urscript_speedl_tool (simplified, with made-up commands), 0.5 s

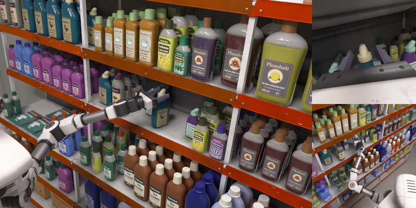R 57 580 1333, 83 -16 54, 55 1 -84, 68. Base. Camera 1829, 2 43 90, 100 -4 0

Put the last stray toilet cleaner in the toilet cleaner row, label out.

speedl(in_tool([0.000, -0.003, 0.000, 0.71, -0.01, 0.12]), a=5)
rq_move(98)
set_base([0.000, 0.000, 0.000])
